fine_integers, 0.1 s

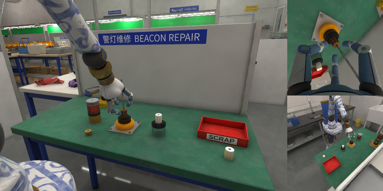R 530 67 111, 49 7 -87, 86 14 50, 44, tips 0 -30 147, 26 15 147, -26 15 146. Base. Camera 18 -374 389, 80 51 -33, 53 -85 -3
53015,6699,11106,17831,20846,5522,4369,0,-3016,14664,2584,1517,14655,-2558,1451,14641,0,0,0

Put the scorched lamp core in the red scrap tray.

53950,6810,8990,17767,20768,5641,4431,0,-3025,14670,2564,1516,14660,-2596,1460,14651,-15,9,1
